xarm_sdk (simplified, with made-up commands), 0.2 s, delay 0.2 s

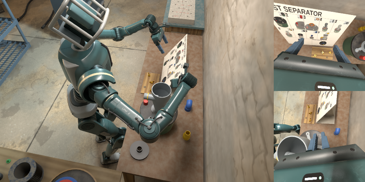R 481 -226 334, 13 57 -81, 97 -22 0, 14. L 557 119 319, 42 -31 -85, -60 -80 0, 100. Base. Camera 37 -843 1198, 19 59 -78, 95 -33 -1
right.set_servo_cartesian([480.8, -226.0, 334.3, 180.0, -35.8, 77.2])
right.set_gripper_position(110)
left.set_servo_cartesian([556.7, 119.4, 318.7, -179.9, -31.7, -36.9])
left.set_gripper_position(772)
base.move(0.0, 0.0, 0.0)

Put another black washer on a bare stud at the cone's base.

right.set_servo_cartesian([472.4, -288.7, 288.4, 180.4, -35.8, 79.7])
right.set_gripper_position(94)
left.set_servo_cartesian([556.9, 119.6, 318.7, -179.9, -31.7, -36.9])
base.move(0.0, 0.2, 0.0)
